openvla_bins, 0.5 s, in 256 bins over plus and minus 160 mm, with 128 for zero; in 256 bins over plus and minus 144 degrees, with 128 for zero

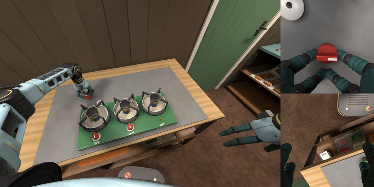R 371 168 367, 0 64 77, -99 -9 7, 112, tips 19 -66 131, 19 66 131, -19 66 131, -19 -66 131. L -377 7 738, 0 64 77, -87 38 -31, 26, tips 19 21 130, 19 -22 131, -19 -7 130, -19 4 131. Base. Camera 609, 0 -64 -77

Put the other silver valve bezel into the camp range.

128 128 128 128 128 128 255 128 128 128 128 128 128 128 128 128 128 128 128 128 133 134 128 128 128 26 128 133 129 128 121 132 128 121 132 128 134 132 128 128 128
